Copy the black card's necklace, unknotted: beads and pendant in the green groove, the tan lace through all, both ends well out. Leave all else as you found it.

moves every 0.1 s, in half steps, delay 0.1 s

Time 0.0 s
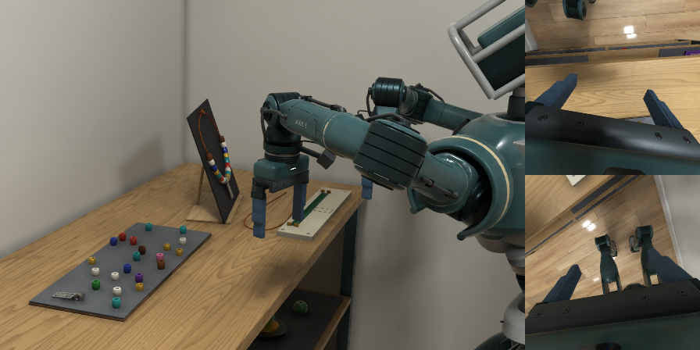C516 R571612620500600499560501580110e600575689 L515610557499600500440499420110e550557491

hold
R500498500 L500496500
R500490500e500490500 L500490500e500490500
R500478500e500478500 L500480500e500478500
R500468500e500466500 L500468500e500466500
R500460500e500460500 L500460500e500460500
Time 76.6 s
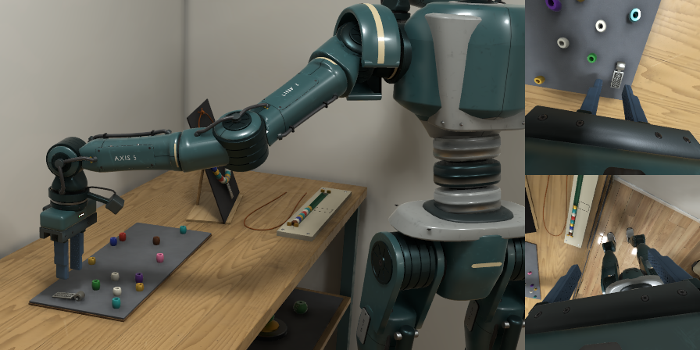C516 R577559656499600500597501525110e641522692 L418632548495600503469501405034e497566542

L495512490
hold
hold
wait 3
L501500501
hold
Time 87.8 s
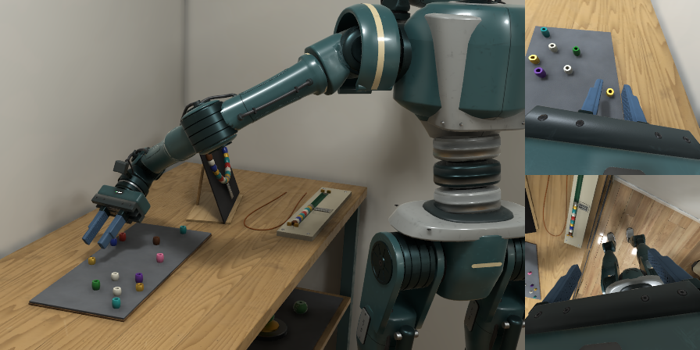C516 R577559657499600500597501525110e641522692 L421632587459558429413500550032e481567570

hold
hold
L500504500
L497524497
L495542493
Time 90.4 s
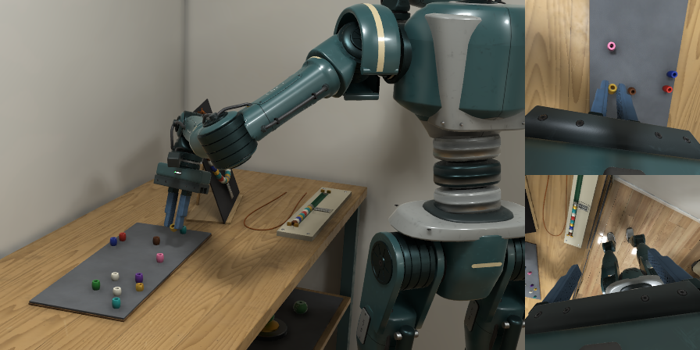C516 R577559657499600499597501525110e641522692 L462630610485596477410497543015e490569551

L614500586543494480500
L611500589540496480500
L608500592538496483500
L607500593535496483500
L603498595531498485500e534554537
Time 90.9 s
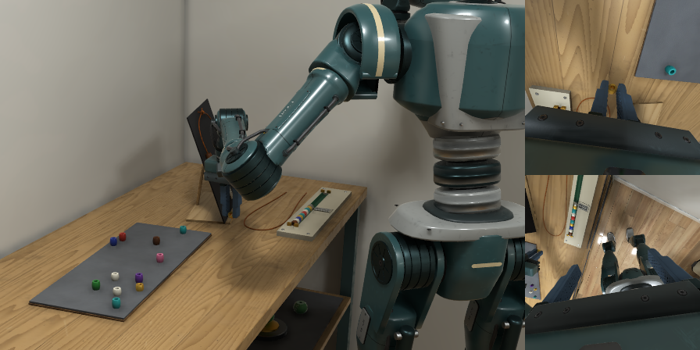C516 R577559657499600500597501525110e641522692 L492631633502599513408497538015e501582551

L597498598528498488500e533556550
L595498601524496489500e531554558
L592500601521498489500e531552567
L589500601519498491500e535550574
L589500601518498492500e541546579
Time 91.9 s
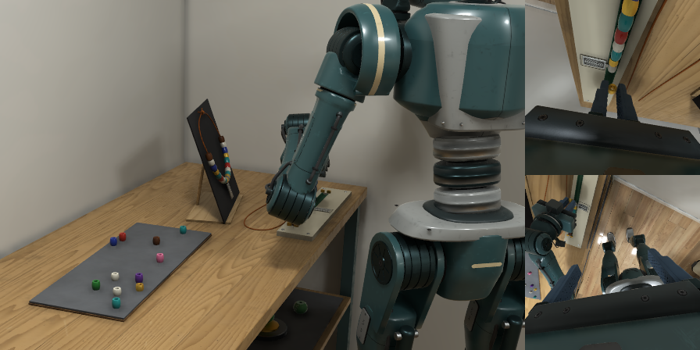C516 R577559657499600500597501525110e641522692 L538633683517587546406500534015e521606585

hold
L500502500
hold
L500504500
L500516500
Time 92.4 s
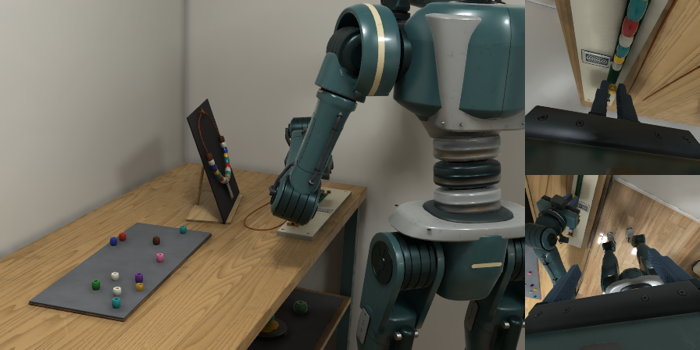C516 R577559657499600500597501525110e641522692 L539634685517586547406500534015e523607587

L500528500
L500530500
L500526500500500500510
L500516500
hold
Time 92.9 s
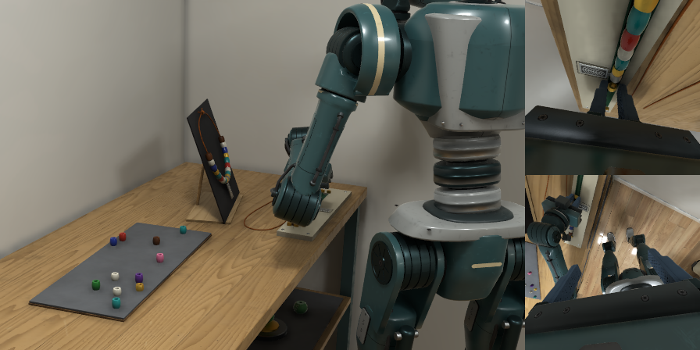C516 R577559657499600499597501525110e641522692 L539640686517586547406500534022e524607586

hold
hold
hold
L494480483493508510500
L487460464490518523500
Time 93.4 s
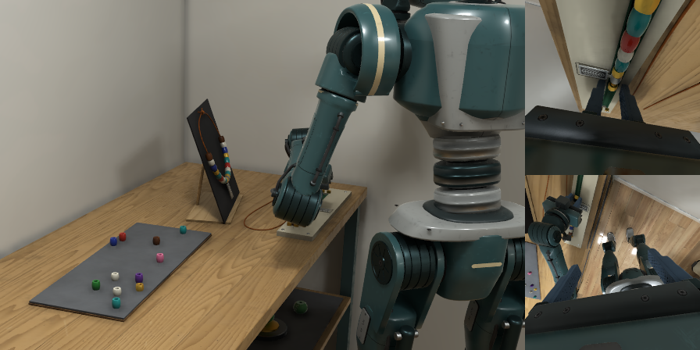C516 R577559657499600499597501525110e641522692 L539640685517587547406500535025e524607586

L481454447486528533500
L479460434480534539506
L475474430480538542500
L473488429479538543500
L470498429478538545500
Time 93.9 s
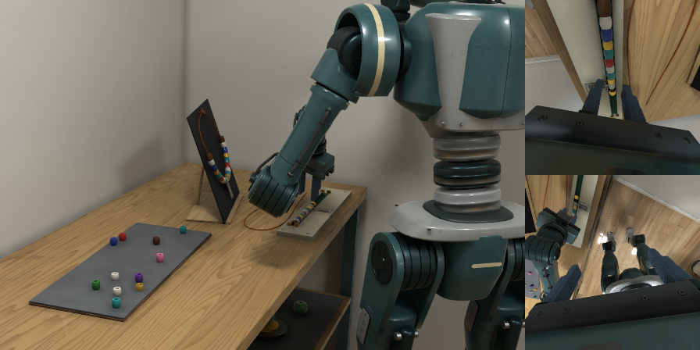C516 R577559657499600499597501525110e641522692 L534631669497595531424478561031e512602585

L468500432479538543500
L465502432479538543500
L461502434479536543500
L454500435479536543500
L448500436479536543500
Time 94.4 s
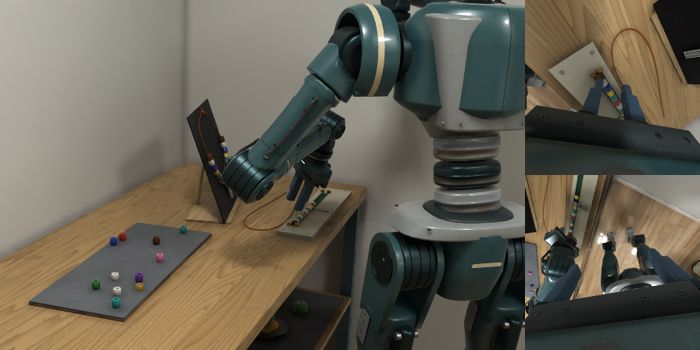C516 R577559657499600499597501525110e641522692 L524630651466592519462468587031e500594582

L438500440479538543500
L427500443479538543500
L409502448480536542500
L394502456480534542500
L377500468483532539500
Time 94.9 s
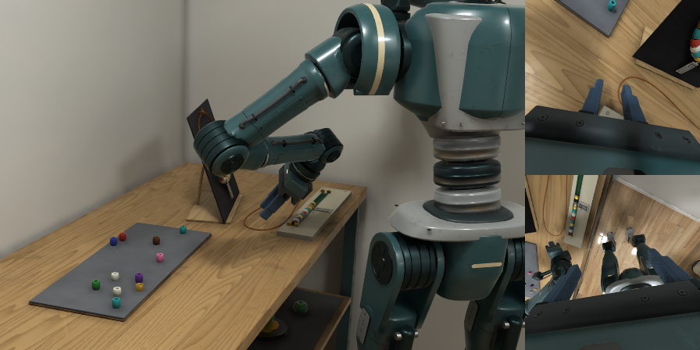C516 R577559657499600499597501525110e641522692 L504631636438576519505480598031e487578575

L370502478486528533500
L366506488486524527500
L372508497490520523500
L398510501492514517500
L429512500495510512500
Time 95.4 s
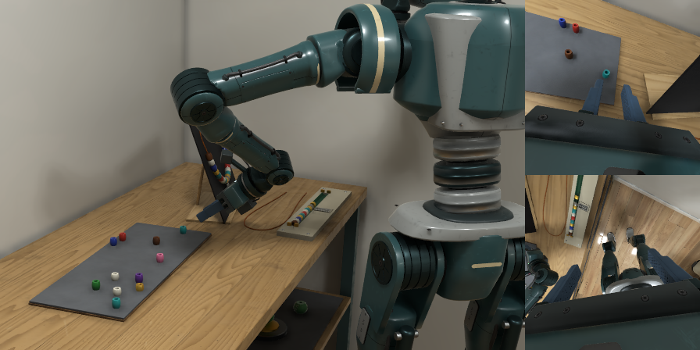C516 R577559657499600499597501525110e641522692 L470632632424559527531497595031e475554572

L465508500
L489502500
hold
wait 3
L501500501
hold
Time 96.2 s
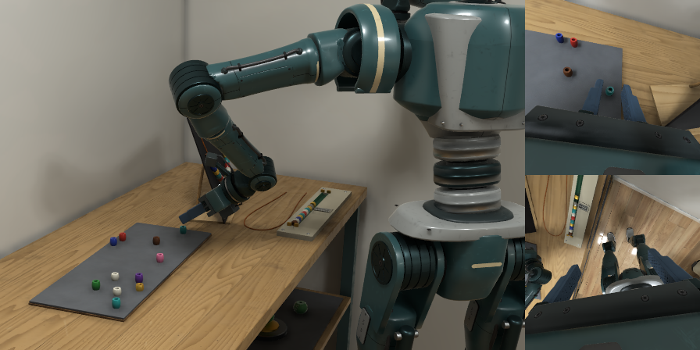C516 R577559657499600500597501525110e641522692 L463633632423557528534500594031e475550572

L501500501
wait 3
L494522500
L489542500
L492540500
L496526502
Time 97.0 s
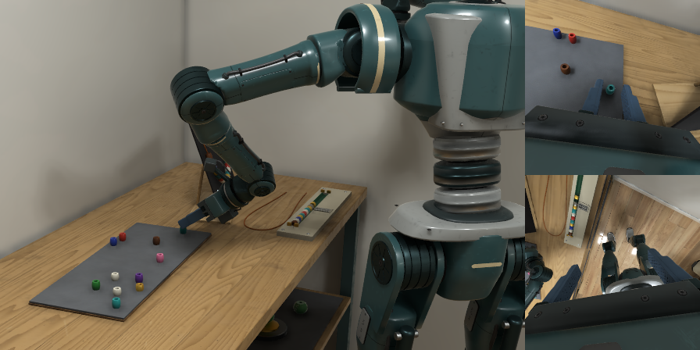C516 R577559657499600500597501525110e641522692 L462637633423557528534500594031e476554571

hold
L500504500
hold
L499502499499500499481
hold
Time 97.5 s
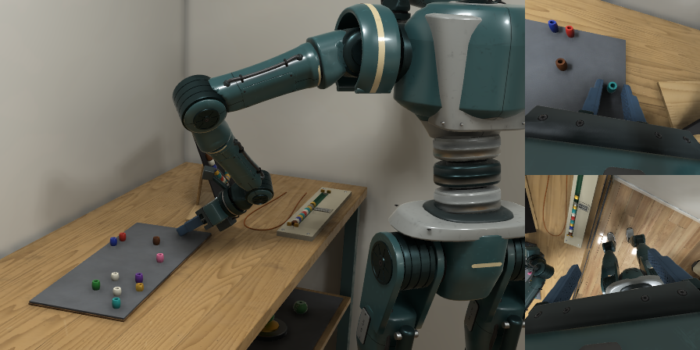C516 R577559657499600500597501525110e641522692 L461640633423557528534499594031e476557571

hold
hold
hold
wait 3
L523478499503494494500
L548456501506486484500
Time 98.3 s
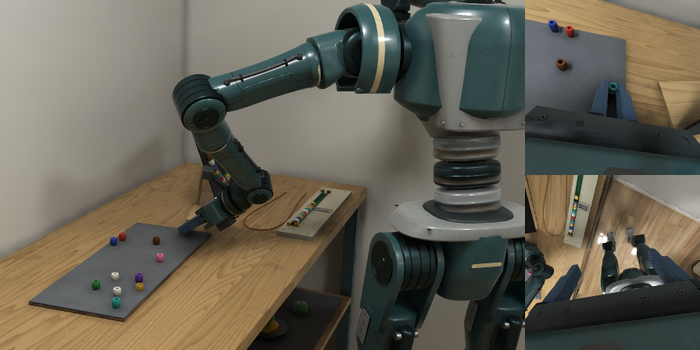C516 R577559657499600500597501525110e641522692 L462640633423558528534499594014e476557571

L579448503512474473500
L605458504517466464500
L616476507520462458500
L617492512520462458500
L611500521520460458500
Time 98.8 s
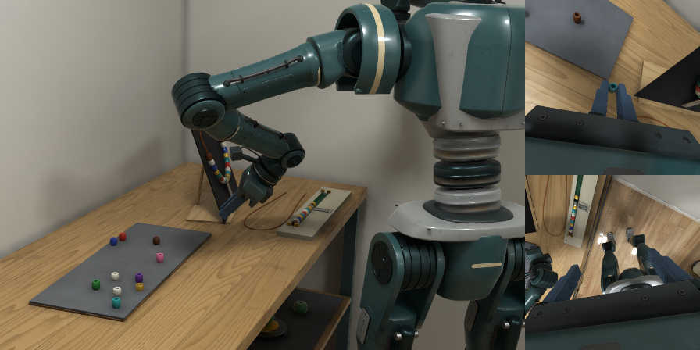C516 R577559657499600500597501525110e641522692 L487630634438576518504480598014e476556572

L607500528520460458500
L599500537520462458500
L592500547521462457500
L584500556519462455500
L578500566518462457500
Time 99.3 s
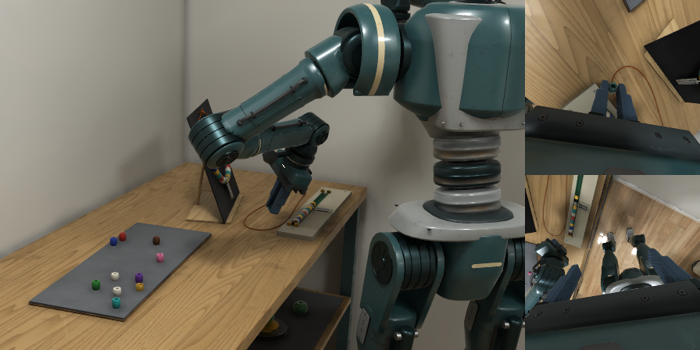C516 R577559657499600500597501525110e641522692 L514630643466592517459470586014e484575576

L571500576520462458500
L564500587520462458500
L556500595521462457500
L552502603521462457500e560554539
L547506609520462458500e565550541
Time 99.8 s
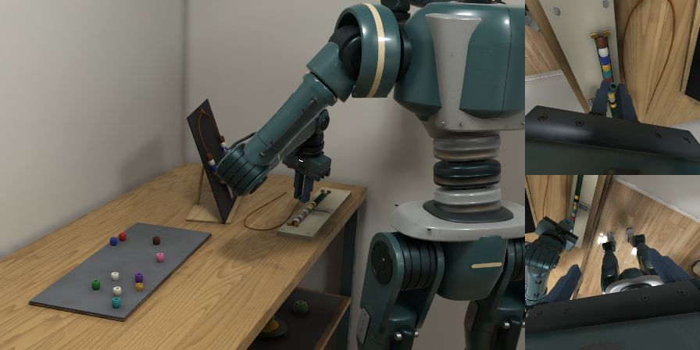C516 R577559657499600500597501525110e641522692 L532630666497596527422480560014e497591585

L542512607520464461500
L532516589516470468500
L521520566513478477500
L511514535508490488500
hold
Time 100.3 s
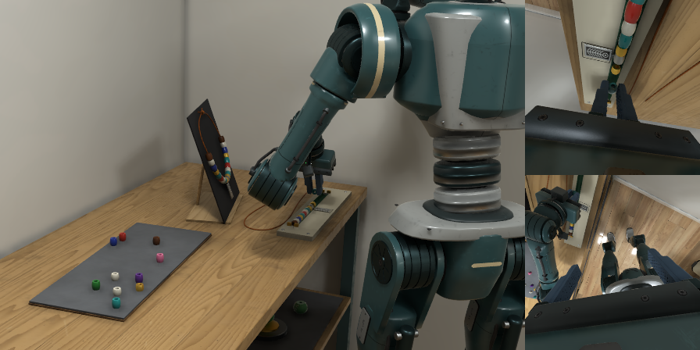C516 R577559657499600500597501525110e641522692 L541634689515589542406500535014e512601595

hold
L499500499500500500500
hold
L499504499
L500516500
L500528500
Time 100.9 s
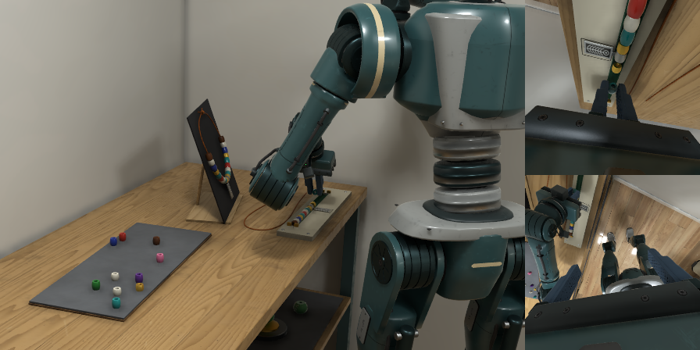C516 R577559657499600499597501525110e641522692 L541634690516589542406500535014e512602595

L500530500
L500524500500500500510
L500514500
hold
hold
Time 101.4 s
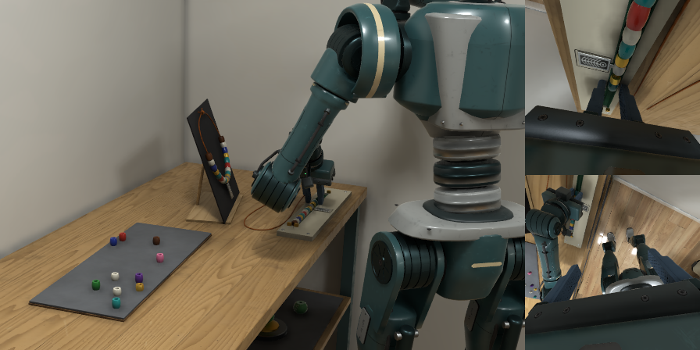C516 R577559657499600500597501525110e641522692 L541641690516589542406500535024e514602594

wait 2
L500500500
L497496497
L489476482499500501500
L477454463496500502500
L460452431492500503500
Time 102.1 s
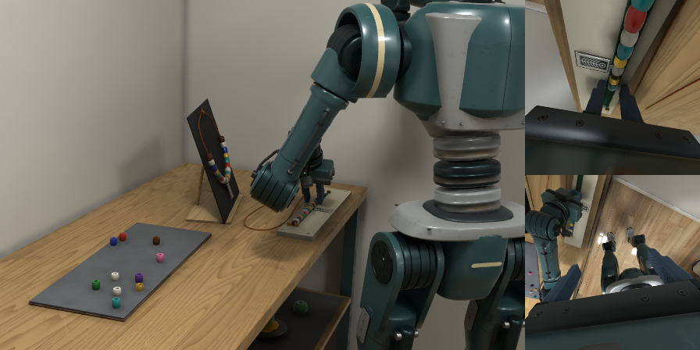C516 R577559657499600499597501525110e641522692 L540639688515589542406500534024e512602593

L444462405489500503507
L433480389486500503500
L430494384485500505500e451444403
L427500381482500508500e457436403
L423502383479500508500e461424407
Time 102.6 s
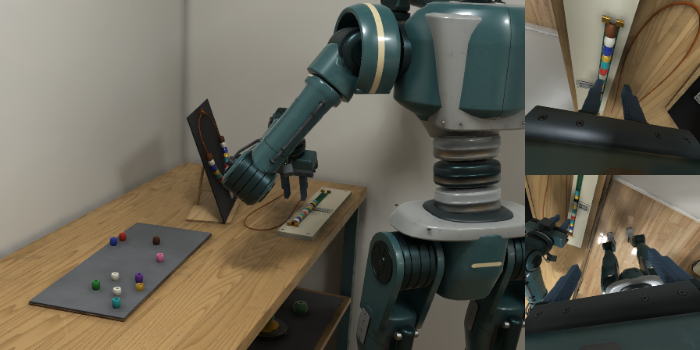C516 R577559657499600499597501525110e641522692 L525630663512594533406500534031e499591574

L419502384478500507500e467418415
L418502386476498508500e477418422
L415502386472500510500e489428433
L412500389469500513500e498440443
L406502389465500514500e501450455
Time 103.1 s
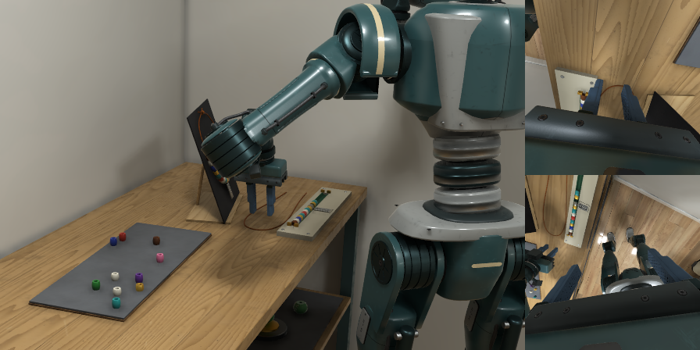C516 R577559657499600499597501525110e641522692 L504630633505599513406500534031e492571551

L402502391462500514500e510472466
L398502392460500514500e510484477
L397502394455500516500e497478489
L394500397454500517500
L390500401451500520500e478476512
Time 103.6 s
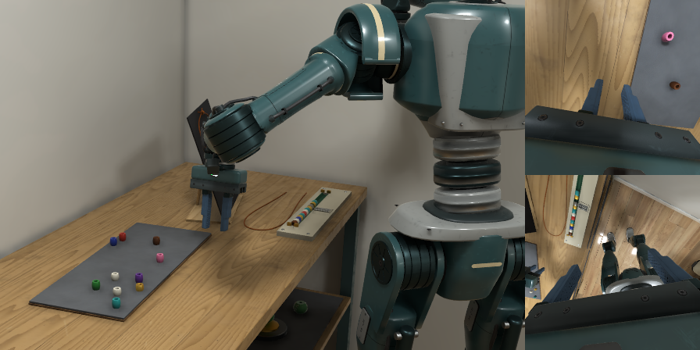C516 R577559657499600500597501525110e641522692 L479630605493598479406500535031e493562543

L389502403448500520500e477488522
L387502404447500519500
L389504405447500519500
L395506414450500519500
L414510431458500516500e463480555
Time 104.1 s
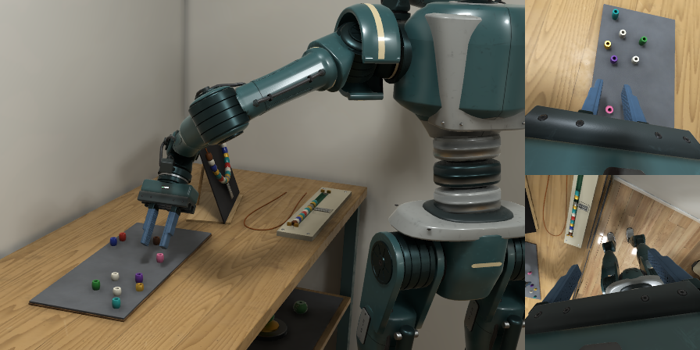C516 R577559657499600500597501525110e641522692 L450631580478576439406500534031e486556550

L439512451469500513500e472492551
L468508473485502508500
L488502489
L497500497499500501500
hold
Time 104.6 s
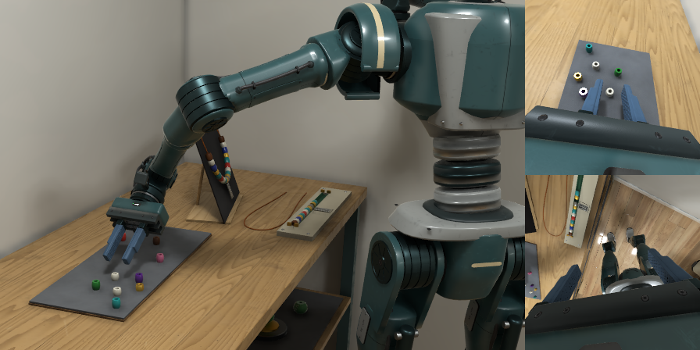C516 R577559657499600500597501525110e641522692 L436633569472558423406500534031e480554559

hold
L500522494
L498542493
L498542496501500499500
L499528499
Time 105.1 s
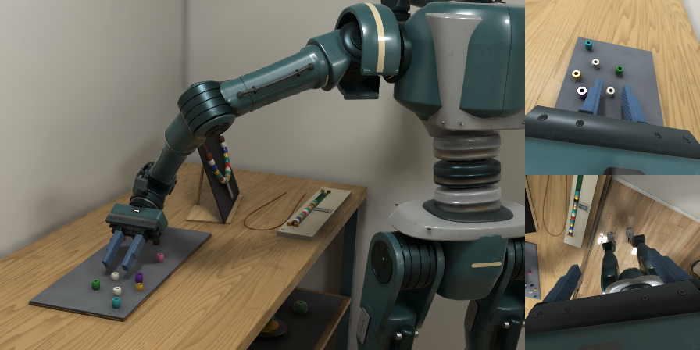C516 R577559657499600500597501525110e641522692 L436637568472557423406499534031e481558560

L501512499
hold
hold
L500502500500500500481
hold
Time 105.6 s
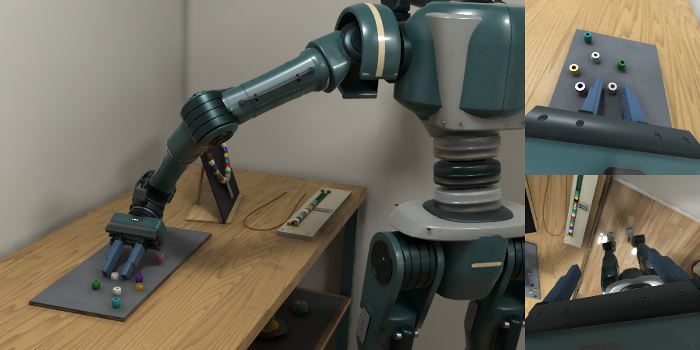C516 R577559657499600500597501525110e641522692 L436641568472558423406500534031e482561561

hold
hold
hold
hold
L512478508504500498500
L529454521510500495500
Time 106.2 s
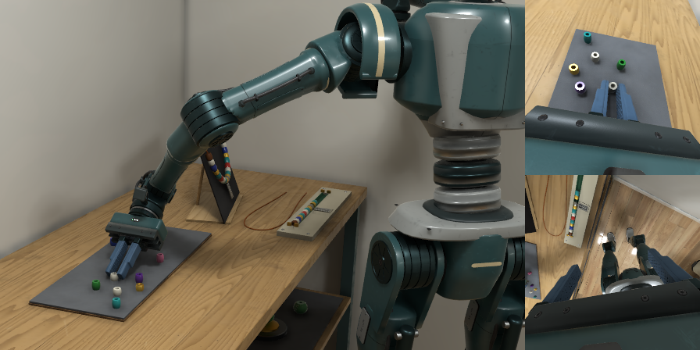C516 R577559657499600499597501525110e641522692 L436641568472557423406499534014e482562561

L556446546517500494500
L579456565524500492500e507476469
L592474577529498489500e517506470
L598490582531498487500e516520480
L598500588532500489500e511524494
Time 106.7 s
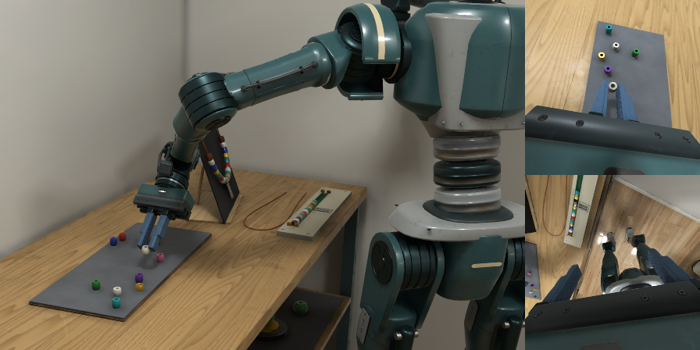C516 R577559657499600499597501525110e641522692 L452631581476572435406500534014e482553554

L598502591532500489500e509528502
L600502592532498486500e506528508
L599502594533498487500
L594502595533500487500
L593502600535500486500
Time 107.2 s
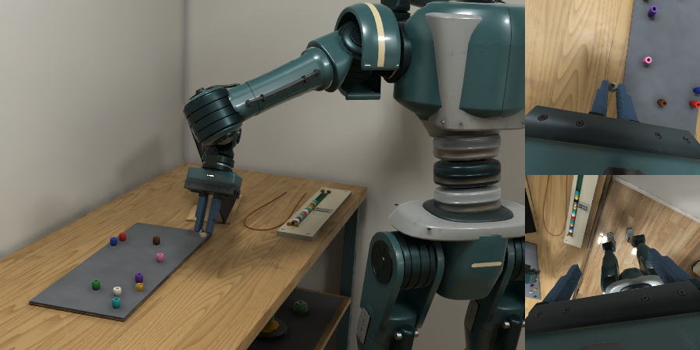C516 R577559657499600500597501525110e641522692 L478630604484590458406499534014e484560555

L592500604535500486500
L591500605533500487500
L588502608533500487500
L584502610535500486500
L581500613535500486500
